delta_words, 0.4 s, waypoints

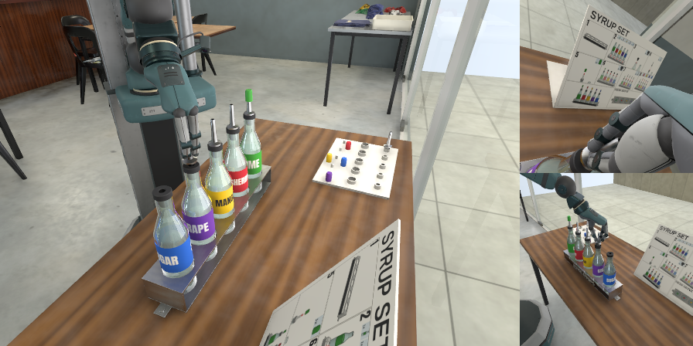R -123 249 471, 0 100 0, 37 0 -93, 0, tips 15 38 124, 24 51 126, 6 55 126. Base. Camera 506, 0 54 84, 100 1 0

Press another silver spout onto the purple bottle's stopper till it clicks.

R left 1 down 11 away 2 tipaway 0 open 1t501510497i498494498m499494497
